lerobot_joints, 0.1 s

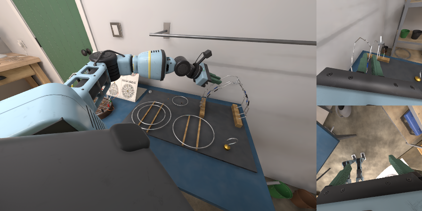R joints 145 71 -81 118 -66 114 -127, 382 -354 275, -1 0 -100, -1 -100 0, 110. L joints -49 120 78 94 95 -18 -19, 699 283 225, 79 -50 -36, -61 -73 -31, 13. Torso joints 355. Base. Head 54 40. Camera 181 69 465, 45 62 -64, 81 -59 0
{"right_j1.pos": 145.2, "right_j2.pos": 71.0, "right_j3.pos": -80.8, "right_j4.pos": 117.8, "right_j5.pos": -65.8, "right_j6.pos": 114.3, "right_j7.pos": -126.6, "right_grip.pos": 100, "left_j1.pos": -48.8, "left_j2.pos": 119.6, "left_j3.pos": 77.9, "left_j4.pos": 93.6, "left_j5.pos": 94.7, "left_j6.pos": -17.6, "left_j7.pos": -19.0, "left_grip.pos": 12, "t1.pos": 354.8, "forward.pos": 0.0, "left.pos": 0.0, "turn_left.pos": 0.0, "pan.pos": 54.1, "tilt.pos": 40.1}

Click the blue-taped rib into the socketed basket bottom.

{"right_j1.pos": 145.2, "right_j2.pos": 71.0, "right_j3.pos": -80.8, "right_j4.pos": 117.9, "right_j5.pos": -65.8, "right_j6.pos": 114.2, "right_j7.pos": -126.5, "right_grip.pos": 100, "left_j1.pos": -49.4, "left_j2.pos": 124.2, "left_j3.pos": 75.7, "left_j4.pos": 89.2, "left_j5.pos": 95.9, "left_j6.pos": -14.9, "left_j7.pos": -19.6, "left_grip.pos": 12, "t1.pos": 355.4, "forward.pos": 0.0, "left.pos": 0.0, "turn_left.pos": 0.0, "pan.pos": 53.9, "tilt.pos": 40.1}
